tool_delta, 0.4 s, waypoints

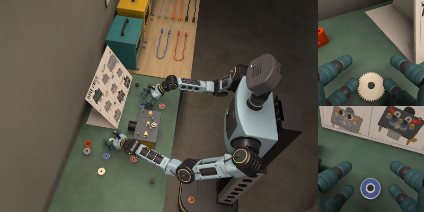R -21 1281 945, -75 65 -15, -19 0 98, 49, tips 19 -33 131, 19 33 131, -19 33 131, -19 -33 131. L -196 1319 695, -64 57 51, 62 0 78, 49, tips 19 33 131, 19 -32 131, -19 -25 132, -19 25 132. Base. Camera 1349, 5 82 58, 100 -6 0

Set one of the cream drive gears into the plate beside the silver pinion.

R500500500t500501500i500500500r500500500 L538516464486500510500t500500500i500500500m500516495r500484496 B500500500
